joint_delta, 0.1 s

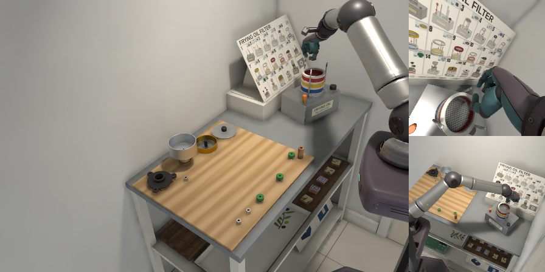R joints 50 59 -27 54 49 40 -41, 436 -625 1108, 0 0 -100, 68 -74 0, 8, tips 18 31 106, 18 64 108, 6 43 73, -10 41 66, -21 39 59. Torso joints 835. Base. Camera 198 854 1769, 39 -71 -59, -90 -42 -8

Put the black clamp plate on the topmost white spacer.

R499489491488488523517499t500500500i500500500m500500500r500500499l500500500 B500500500
